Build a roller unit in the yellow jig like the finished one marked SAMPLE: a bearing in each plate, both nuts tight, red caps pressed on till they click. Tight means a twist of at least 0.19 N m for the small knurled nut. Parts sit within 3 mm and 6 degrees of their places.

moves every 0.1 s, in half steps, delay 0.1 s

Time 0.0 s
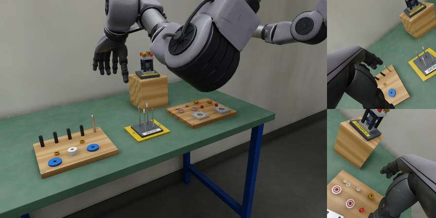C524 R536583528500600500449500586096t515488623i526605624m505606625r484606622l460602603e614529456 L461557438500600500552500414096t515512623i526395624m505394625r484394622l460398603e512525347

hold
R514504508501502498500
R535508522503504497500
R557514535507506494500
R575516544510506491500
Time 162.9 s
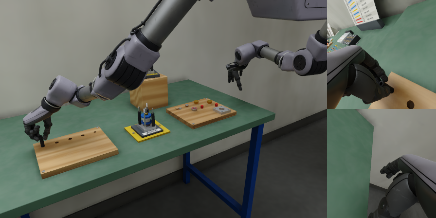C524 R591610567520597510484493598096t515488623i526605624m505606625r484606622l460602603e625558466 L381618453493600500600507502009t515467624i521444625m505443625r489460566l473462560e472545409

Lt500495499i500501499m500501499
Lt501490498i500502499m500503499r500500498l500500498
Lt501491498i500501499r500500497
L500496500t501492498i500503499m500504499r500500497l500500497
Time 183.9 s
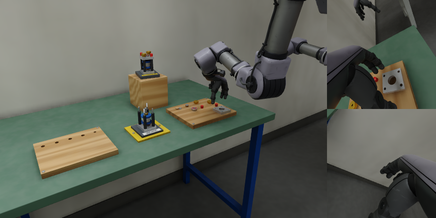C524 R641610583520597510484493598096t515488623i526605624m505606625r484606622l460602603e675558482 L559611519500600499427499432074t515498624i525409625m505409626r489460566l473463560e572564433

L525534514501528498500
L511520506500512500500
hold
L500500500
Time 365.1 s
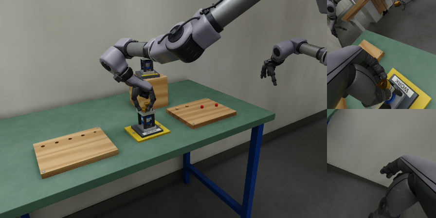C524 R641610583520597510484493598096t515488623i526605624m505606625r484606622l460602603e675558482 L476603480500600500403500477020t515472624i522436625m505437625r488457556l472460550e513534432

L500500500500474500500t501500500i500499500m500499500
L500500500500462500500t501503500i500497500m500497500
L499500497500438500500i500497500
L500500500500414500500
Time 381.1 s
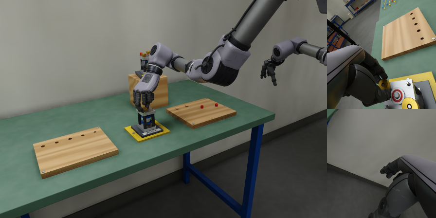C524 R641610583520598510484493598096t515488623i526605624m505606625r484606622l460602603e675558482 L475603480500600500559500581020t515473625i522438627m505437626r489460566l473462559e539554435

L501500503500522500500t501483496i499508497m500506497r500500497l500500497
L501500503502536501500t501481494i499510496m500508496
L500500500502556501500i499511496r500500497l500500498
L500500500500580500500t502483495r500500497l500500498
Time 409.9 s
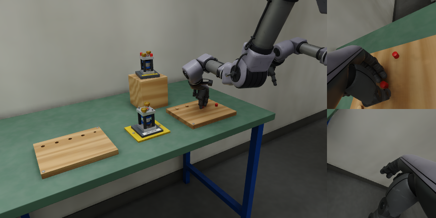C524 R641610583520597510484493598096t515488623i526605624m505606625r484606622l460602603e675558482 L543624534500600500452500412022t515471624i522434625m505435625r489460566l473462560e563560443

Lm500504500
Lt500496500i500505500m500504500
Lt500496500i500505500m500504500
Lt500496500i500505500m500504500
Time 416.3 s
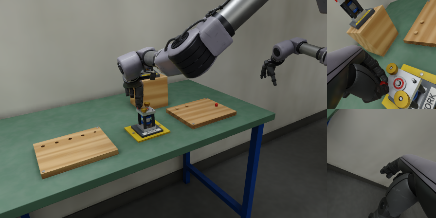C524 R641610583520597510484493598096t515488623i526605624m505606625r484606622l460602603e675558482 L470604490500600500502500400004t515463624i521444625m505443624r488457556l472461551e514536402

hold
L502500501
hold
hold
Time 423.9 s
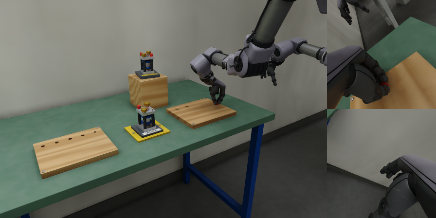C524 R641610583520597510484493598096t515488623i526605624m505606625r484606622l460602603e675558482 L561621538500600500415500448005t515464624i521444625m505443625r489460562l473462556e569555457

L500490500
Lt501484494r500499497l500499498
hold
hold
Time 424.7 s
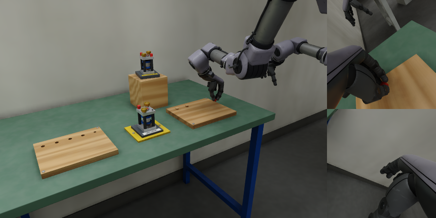C524 R641610583520597510484493598096t515488623i526605624m505606625r484606622l460602603e675558482 L557616536500600500416500446005t515464624i521444625m505443625r488458556l472461551e567556453

L417468443500484500500t502478491i499511496m500512494
L414470444501482498500
L411472441501482498500
L409474440498482499500
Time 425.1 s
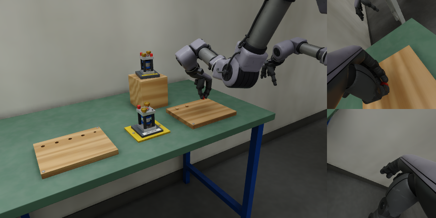C524 R641610583520598510484493598096t515488623i526605624m505606625r484606622l460602603e675558482 L540609524500600500423500436005t515464624i521445625m505443625r488457556l472460551e554559439

L411474441498482499500
L415476442500482500500
L413478441500482500500
L409480440500482500500
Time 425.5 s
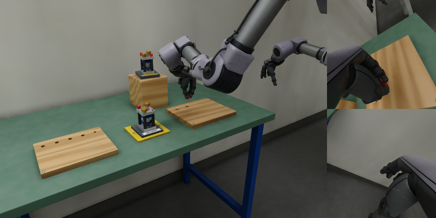C524 R641610583520598510484493598096t515488623i526605624m505606625r484606622l460602603e675558482 L521603511500600500432500426005t515463624i521445625m505443625r488457556l472460551e536555422

L409478440501482498500
L411480441501482498500
L409484440500482500500
L414488444500484500500
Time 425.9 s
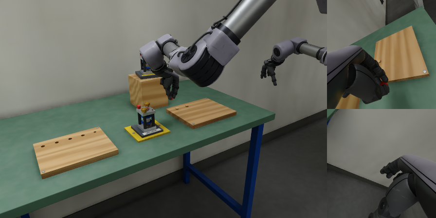C524 R641610583520598510484493598096t515488623i526605624m505606625r484606622l460602603e675558482 L501598498501600500443500418005t515463624i521445625m505443625r488457556l472460551e519542407

L425494450500488500500
L439502458500492500500
L462506475500496500500
L483504489
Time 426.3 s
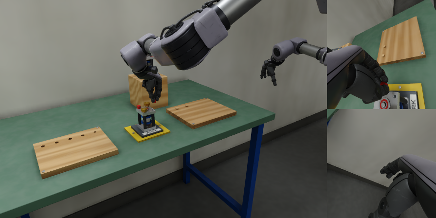C524 R641610583520598510484493598096t515488623i526605624m505606625r484606622l460602603e675558482 L485597487501600500451500413005t515463624i521445625m505443625r488457556l472460551e509529399

hold
hold
L501500498
hold
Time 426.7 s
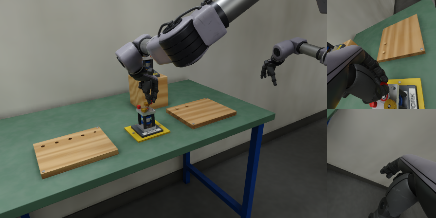C524 R641610583520597510484493598096t515488623i526605624m505606625r484606622l460602603e675558482 L483597486501600500451500413005t515463624i521445625m505443625r488457556l472460551e509528399

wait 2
L503502499
L505504498500498500500
L508506497
L508508497
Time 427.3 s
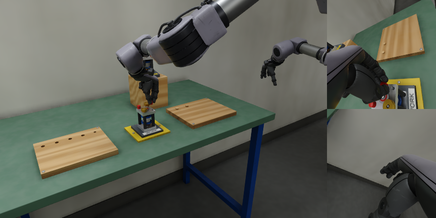C524 R641610583520597510484493598096t515488623i526605624m505606625r484606622l460602603e675558482 L484598485501600500452500412005t515463624i521445625m505443625r488457556l472460551e509528398

L505510498501500503500
L503510499
L500510500500500500500
L498510499
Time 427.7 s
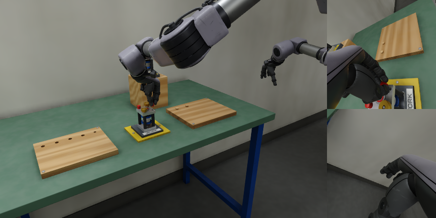C524 R641610583520597510484493598096t515488623i526605624m505606625r484606622l460602603e675558482 L485600485500600500452500412005t515463624i521445625m505443625r488457556l472460551e510529397

L500512500
L500512500
L500510500
L500510500
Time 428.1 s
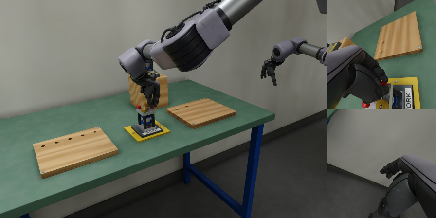C524 R641610583520597510484493598096t515488623i526605624m505606625r484606622l460602603e675558482 L485602484500600500452500412005t515463624i521445625m505443625r488457556l472460551e511531398

L500508500
hold
hold
hold
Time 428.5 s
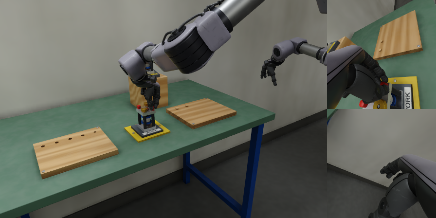C524 R641610583520597510484493598096t515488623i526605624m505606625r484606622l460602603e675558482 L485604485500600500452500412005t515463624i521445625m505443625r488457556l472460551e512532399

L500502500
L500506500
L500510500
L500512500
L501512498
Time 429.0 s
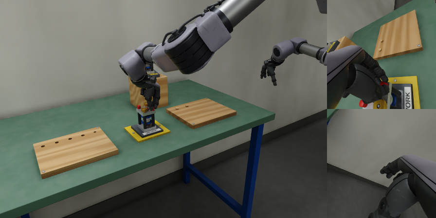C524 R641610583520597510484493598096t515488623i526605624m505606625r484606622l460602603e675558482 L484604485500600500452500412004t515463624i521445625m505443625r488457556l472460551e512533399

hold
L501510498
hold
hold
L502500501
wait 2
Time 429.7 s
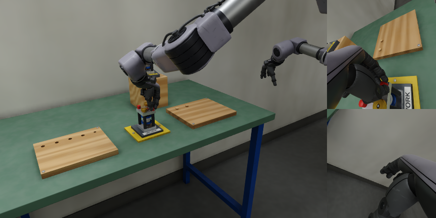C524 R641610583520597510484493598096t515488623i526605624m505606625r484606622l460602603e675558482 L485604485500600500452500412005t515464624i521445625m505444625r488457556l472460551e512533399

L500502500
L500500500
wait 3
Lt501485495i499508497m500509496
Lt500496499i500502499m500503499
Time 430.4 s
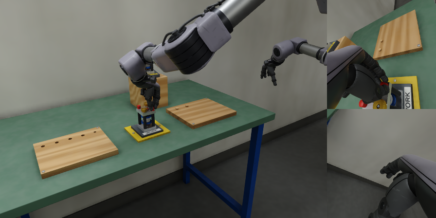C524 R641610583520597510484493598096t515488623i526605624m505606625r484606622l460602603e675558482 L485604485500600500452500412005t515464624i521445625m505444625r488457556l472460551e512533399

Lt500501500i500499500m500499500
hold
Li500499500m500499500
Lt500500499i500499500m500499500
Lt500503500i500497500m500496500
Lt500507500i501491500m500492500r500501503l500501503
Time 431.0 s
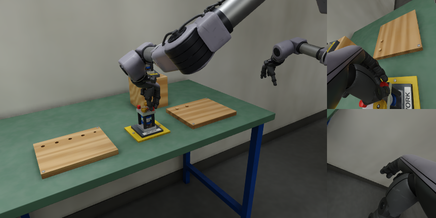C524 R641610583520597510484493598096t515488623i526605624m505606625r484606622l460602603e675558482 L485604485500600500452500412010t515466624i521443625m505441625r488457556l472460551e512533399

Li501491500m500492500r500501505l501502505
Lt500503500i501495500m500496500r500501505l501502505
L500498500r500501505l500501505
L500486500r500501505
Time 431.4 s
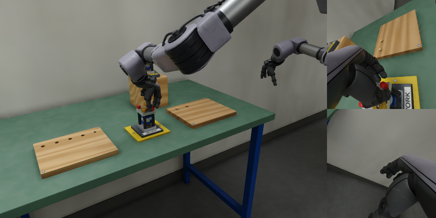C524 R641610583520597510484493598096t515488623i526605624m505606625r484606622l460602603e675558482 L485604485500600500452500412024t515472624i522434625m505434625r488458561l473462556e512533399

L503470499r500501504l500500502
L517448500l500500501
L539434500
L564440501
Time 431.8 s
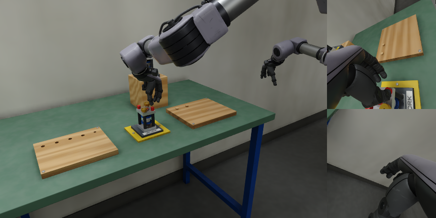C524 R641610583520598510484493598096t515488623i526605624m505606625r484606622l460602603e675558482 L487596485500600500452500412023t515472624i522434625m505434625r489460566l473462559e509527396

L581456501
L591470502
L594476501
L581484501
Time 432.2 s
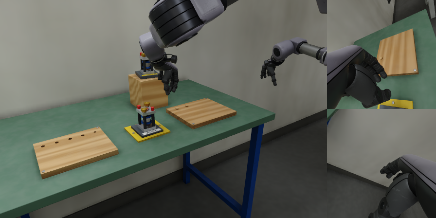C524 R641610583520598510484493598096t515488623i526605624m505606625r484606622l460602603e675558482 L505587485499600500452499412023t515472624i522434625m505434625r489460566l473462559e504515389

L562490500
L534496500
hold
L499500502
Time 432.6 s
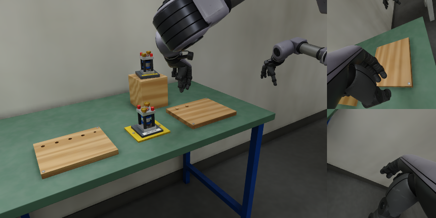C524 R641610583520597510484493598096t515488623i526605624m505606625r484606622l460602603e675558482 L516585485500600500452500412023t515472624i522434625m505434625r489460566l473462559e506517386

hold
hold
hold
hold
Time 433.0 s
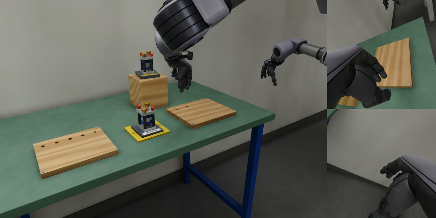C524 R641610583520597510484493598096t515488623i526605624m505606625r484606622l460602603e675558482 L516585485500600500452500412023t515472624i522434625m505434625r489460566l473462559e506517386

hold
hold
hold
hold
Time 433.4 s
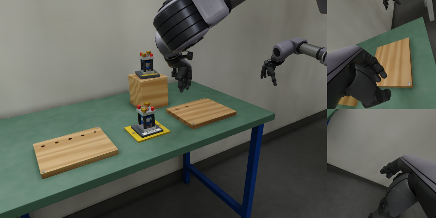C524 R641610583520597510484493598096t515488623i526605624m505606625r484606622l460602603e675558482 L516585485500600500452500412023t515472624i522434625m505434625r489460566l473462559e506517386

hold
hold
hold
hold
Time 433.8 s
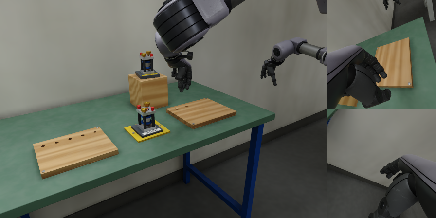C524 R641610583520597510484493598096t515488623i526605624m505606625r484606622l460602603e675558482 L516585485500600500452500412023t515472624i522434625m505434625r489460566l473462559e506517386

done
